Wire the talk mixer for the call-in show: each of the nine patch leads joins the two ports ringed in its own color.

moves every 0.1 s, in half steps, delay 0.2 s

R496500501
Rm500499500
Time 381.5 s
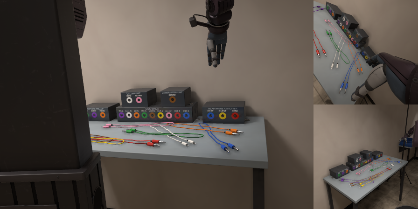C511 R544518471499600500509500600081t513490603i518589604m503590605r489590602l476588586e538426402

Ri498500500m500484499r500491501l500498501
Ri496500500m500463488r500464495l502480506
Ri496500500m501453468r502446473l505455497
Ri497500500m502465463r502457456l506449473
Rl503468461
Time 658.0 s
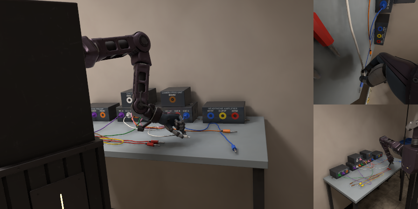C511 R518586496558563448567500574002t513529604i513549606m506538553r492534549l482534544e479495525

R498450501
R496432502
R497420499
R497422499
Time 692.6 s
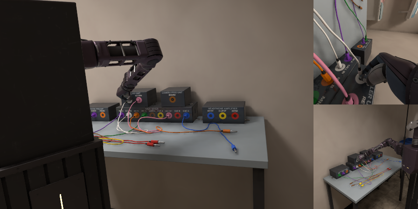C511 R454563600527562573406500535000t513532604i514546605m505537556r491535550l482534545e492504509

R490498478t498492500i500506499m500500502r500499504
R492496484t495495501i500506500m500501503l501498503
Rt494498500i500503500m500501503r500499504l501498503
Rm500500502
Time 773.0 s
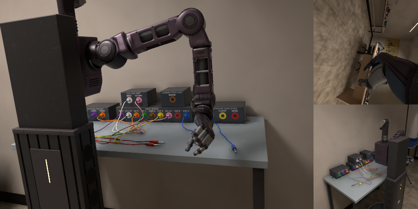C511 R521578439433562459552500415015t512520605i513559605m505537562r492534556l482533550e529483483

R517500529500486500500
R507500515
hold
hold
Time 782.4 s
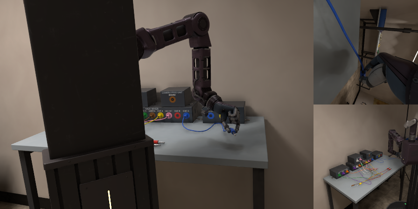C511 R561578475490563423599500487003t513527604i514549605m505538552r491535547l482535543e538482506

B460498440
B459498437
B463498443
B471498455
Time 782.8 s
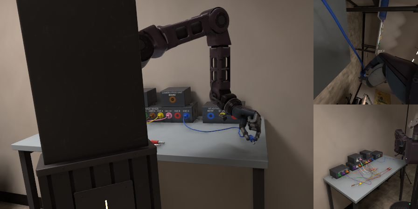C511 R574578438476563426595500470003t513527604i514549605m505538552r491535547l482535543e556482475

B481499472
B493500489
hold
hold
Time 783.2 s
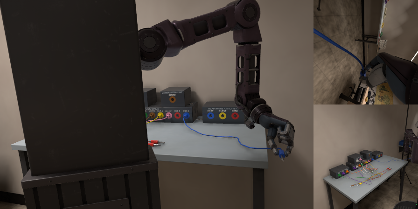C511 R578578417469563429592500461003t513527604i514549605m505538552r491535547l482535543e563482456

hold
hold
hold
hold
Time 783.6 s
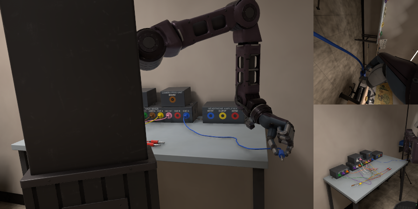C511 R578578419470563428592500461003t513527604i514549605m505538552r491535547l482535543e563482457

hold
R492498491500506500500
R486500475500512500500
R474500453500524500500
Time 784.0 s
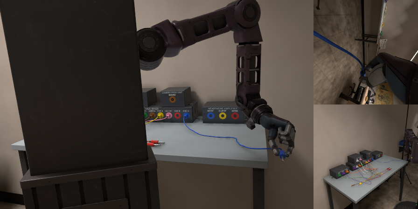C511 R577578418469563429592500460003t513527604i514549605m505538552r491535547l482535543e563482457

R464500438500532500500
R457498427500538500500
R457500423500540500500
R457500423498540501500t505522491r500501500
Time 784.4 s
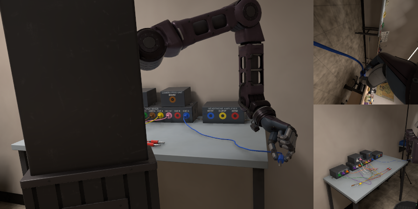C511 R572578409457563435583500445003t513527604i514549605m505538552r491535547l482535543e564483455

R458498432498542501500
R463498465500542500500
R469498501499540498500
R477500539497540499500t506525490i503483492
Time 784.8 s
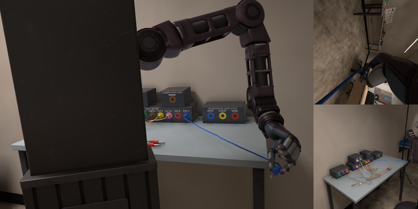C511 R563579395440563451564501423005t512525604i514547604m505538552r491536547l482535543e565486453

R482500567498540501500
R482500586501542502500
R483498587501542502500t504526490
R483498587501542502500
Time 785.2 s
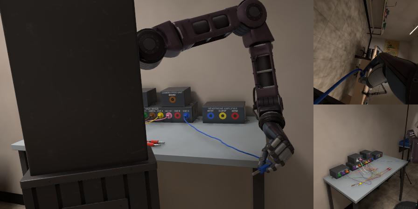C511 R558579404429563469540500408004t514525604i514547605m505538552r491536547l482535543e565485451

R482498586500540500500
R482500586500542500500t501522491i504479490
R482500586500542500500
R481500584501542502500
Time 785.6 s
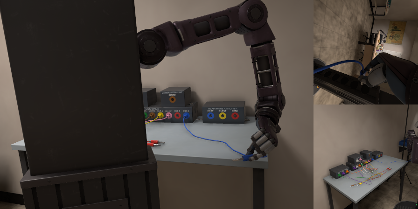C511 R555579422423563491512500401003t516528604i513549605m505538552r491536547l482535543e566485450

R481500584501540502500
R481500581500540500500
R481498584500540500500t499521491
R481498584500542500500
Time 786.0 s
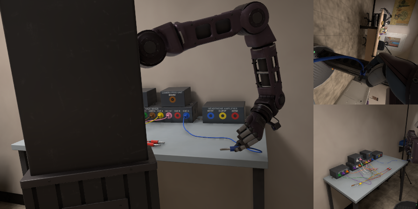C511 R551579440423562513483500401003t516528604i514549605m505538552r491536547l482535543e566487449

R480500582501542502500
R478500584501542502500
R478500584500540500500
R479500585500542500500
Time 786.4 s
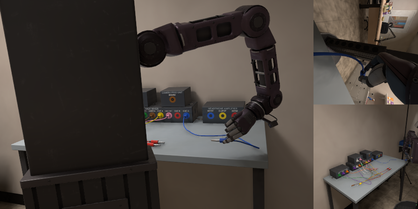C511 R548579458430562535455500411003t514528604i514549605m505538552r491536547l482535543e567489449

R479500585502542499500
R480500582502540499500
R478500584500540500500
R478500584501542502500
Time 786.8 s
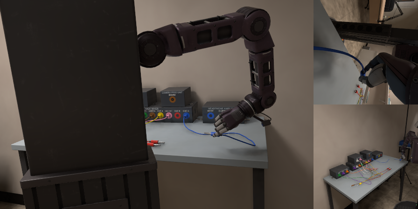C511 R544579477443562554431500427003t514528604i514549605m505538552r491536547l482535543e567490449

R479498585502542499500
R485500584502540499500
R492500584500540500500
R502502584500542500500
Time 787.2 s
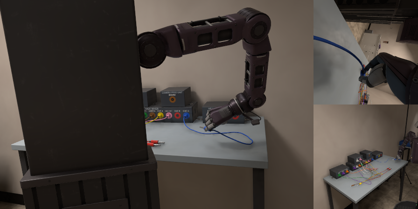C511 R541579495461562568413500450003t514528604i514549605m505538552r491536547l482535543e567492449

R510502584502542499500
R514502584502540499500
R517502584502540499500
R518504586502542499500
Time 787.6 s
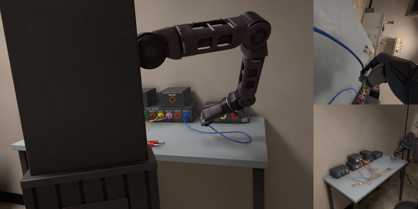C511 R543580512482562576403499477003t514528604i514549605m505538552r491536547l482535543e567497449

R516502587502542499500
R516502587502542499500
R516502587502540499500
R517506584499540498500
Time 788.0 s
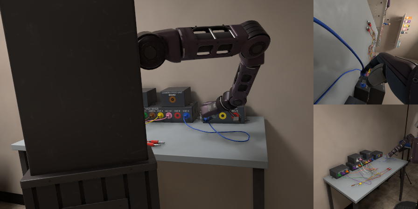C511 R547580530504562579400499506003t514528604i514549605m505538552r491536547l482535543e567504451

R516508580499538498500
R514512569501530497500
R512518554502520499500
R507520533502510499500
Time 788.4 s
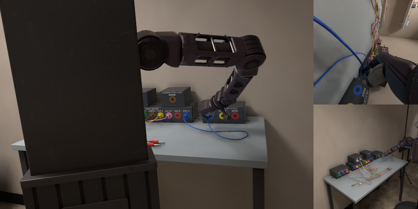C511 R551582547525562574405499533003t514528604i514549605m505538552r491536547l482535543e565515455

R504518517
hold
R498502501
hold
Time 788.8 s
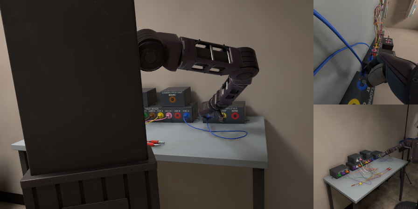C511 R553586553530562573408499538003t513528604i514549605m505538552r491536547l482535543e563520459

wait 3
Ri503478489
R499498496
hold
R499498498
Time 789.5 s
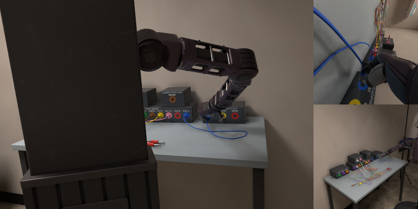C511 R553586553530561573408499538003t513528604i515549605m505538552r491536547l482535543e563520458

hold
hold
R499500503502500499500
R502500506503498498500
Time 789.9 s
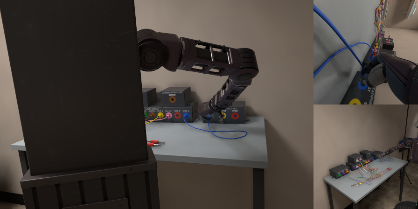C511 R553586553530561573408500538003t512528604i515549605m505538552r491536547l482535543e563520458

R504500509t505521491i502478489
R504498514
R506498517
R505498518
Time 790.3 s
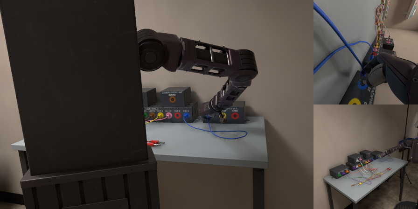C511 R554586555530560574407500538003t512527604i515549605m505538552r491536547l482535543e563521460

R504498517
R504498514
R504498509
hold
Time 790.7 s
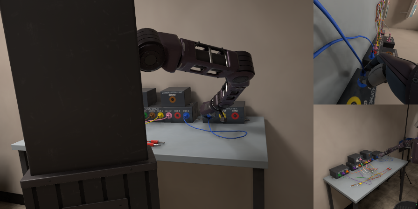C511 R555586558530560574407500537003t514527604i514549605m505538552r491536547l482535543e561522463

hold
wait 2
Rt501511497i501488496
Rt500501500i500499500
Rt500498500i500502500
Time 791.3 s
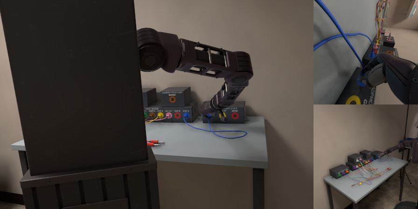C511 R556586559530560574407500537003t514527604i514549605m505538552r491536547l482535543e561522463

R499500498t500496500i500504500
R496500493t500496500i500504500
R494500487497498499500i500503500
R491498482496498501500t500499500i500503500m500499503r500500501l500499502
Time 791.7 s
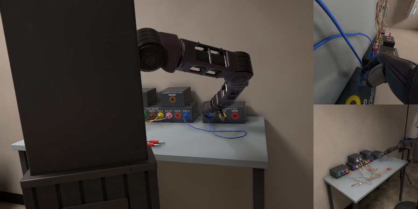C511 R556586559530560574407500538008t513524604i514552605m505538552r491536547l482535543e561522463

R491498479494498502500i499502500m500498506r500498505l500498504
R494500483m500499507r500499503l500499503
R496498491498498501500t499500500m500499506r500497504
Rm500500502r500498503l500500501
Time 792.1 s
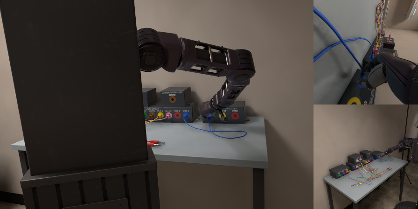C511 R554586555529563572407500536011t513522604i514556606m505537556r492535550l482533546e563520461

Rm500500502l500500501
Rm500500502l500500501
Rt500504500i500494500r500501502l501500503
hold
Rt500504500i500494500
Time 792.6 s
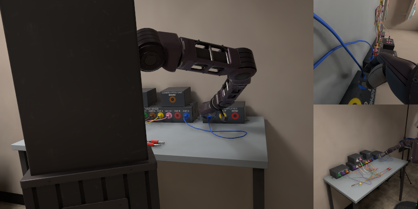C511 R554586554528563573407500536011t512522604i513556606m505536561r492533554l482533547e563519461

Rt500504500i500495499
Ri500497500
Rt500504500
Rt500501500i500499500
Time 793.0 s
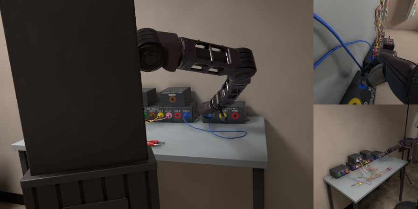C511 R554586554528563573407500536002t513527604i513549605m505536562r492534555l482533550e563519461

Rt500505498i501493497m500500499r500500499
R499500503t500506498i501492497m500500498r500500498l500500498
R503500508t500507498i501492497m500500497r500500497
R506500513t500508498i501492498m500500497
R509498518t500509497i501492497m500500497r500500498l500500498
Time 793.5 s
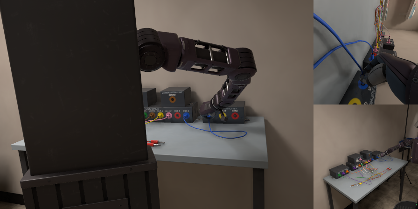C511 R554586555528563572407500536000t513530604i514546605m505536561r492534554l482533549e562520461

R511500524t501510497i502491497m500500497r500500498
R514502529t501511497i502489496r500500498l500500498
R514502529t501512496i502488495m500500498r500500498l500501498
R515502526t501513495i502486494m500500498r500501498
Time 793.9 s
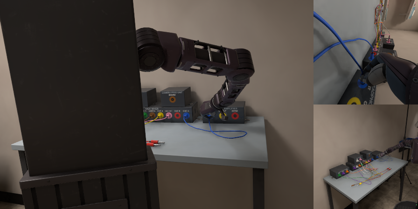C511 R555586557527563573406500535000t514530604i514545605m505536557r492533551l482533547e561521464

R517504530t501515495i502485494l500501498
Rm500501498r500501498
R515506523t498512496i499487494m500501500r500500499
R513504520t499504498i500498498m500500503r500500502l501499502
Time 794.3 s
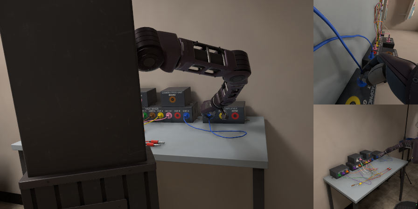C511 R555585558526564572406500534000t515531604i516544605m505536555r492534549l482534544e560522465

R510502515t499494500i499510500m500499506r500499504l500499503
R508502509t499491501i499513501m500500504l500499505
R502502503t498490501i497514501m500500505l500499504
R496500498t498492501i497515502r500500502
